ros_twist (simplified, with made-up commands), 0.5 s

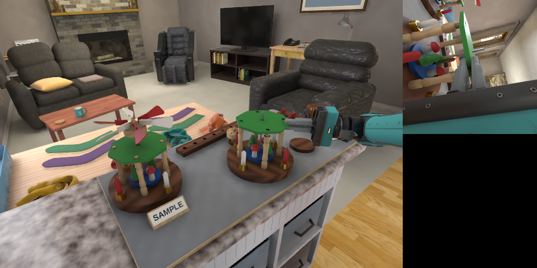R 445 -354 1033, 86 51 0, 0 0 100, 7. Camera 177 256 1350, 64 -60 -48, -70 -71 -5

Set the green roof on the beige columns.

twist: {linear: {x: -0.001, y: 0.000, z: -0.015}, angular: {x: 0.00, y: 0.00, z: 0.00}}
gripper: {position: 0.000}
